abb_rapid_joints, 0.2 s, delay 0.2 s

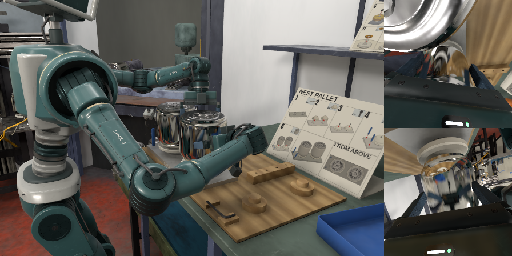R joints 20 55 -15 95 -55 80 105, 428 -238 155, 2 93 -36, -100 3 1, 110. L joints 76 -2 -67 73 -102 99 139, 454 -104 170, -9 -20 -98, 93 -37 -1, 110. Torso joints 458. Base. Camera -56 -995 497, 45 84 -31, 88 -47 0
T_ROB_R: MoveAbsJ [19.6,55.5,-15.2,94.9,-55.2,80.3,104.9], vmax, fine, tool0;
T_ROB_R: g_MoveTo 110.0;
T_ROB_L: MoveAbsJ [76.4,-2.0,-66.7,73.2,-101.7,98.7,139.4], vmax, fine, tool0;
T_ROB_L: g_MoveTo 110.0;
Set_torso [458.2];
Set_base [0.0,0.0,0.0];

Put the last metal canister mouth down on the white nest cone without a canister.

T_ROB_R: MoveAbsJ [19.0,54.5,-15.8,96.2,-55.9,78.2,105.1], vmax, fine, tool0;
T_ROB_L: MoveAbsJ [75.4,-2.6,-66.5,73.4,-101.5,96.7,139.9], vmax, fine, tool0;
Set_base [0.1,0.0,0.0];
